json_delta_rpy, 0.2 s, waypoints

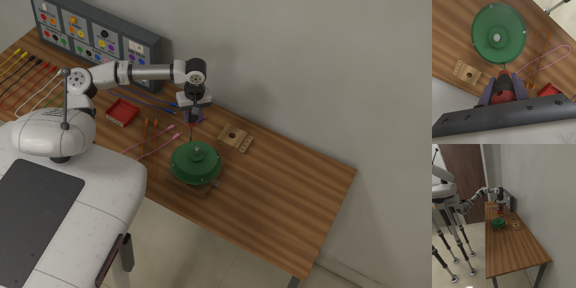R 673 -170 215, 0 1 -100, -58 81 0, 32. Base. Camera -461 -525 1569, 61 14 -78, 32 -94 8

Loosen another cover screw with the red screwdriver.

{"arm": {"position": {"x": 1.2, "y": -0.1, "z": -3.0}, "rotation": {"roll": -0.7, "pitch": -0.1, "yaw": 0.7}, "grip": 0.00}}
